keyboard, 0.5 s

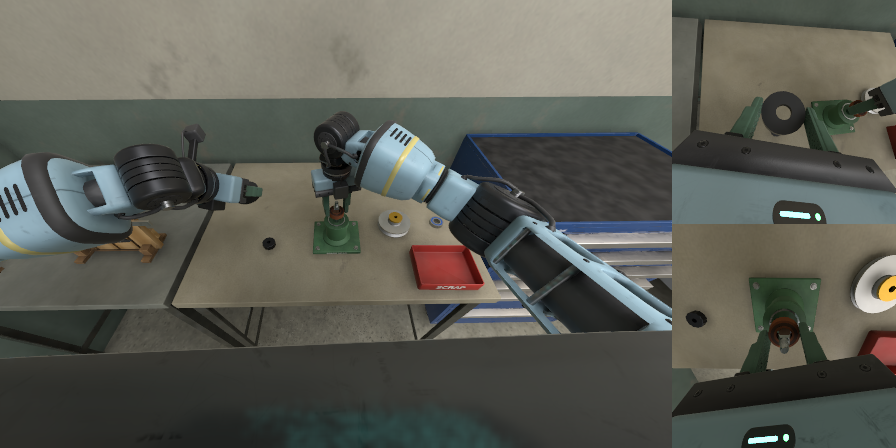R 1 432 415, -1 100 0, 97 1 25, 40. L -210 342 391, 19 70 69, 97 0 -26, 57. Base. Head -2 50. Camera 560, 0 77 64, 100 0 0

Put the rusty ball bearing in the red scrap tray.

R> a1 r3 q8 x12 L> x9
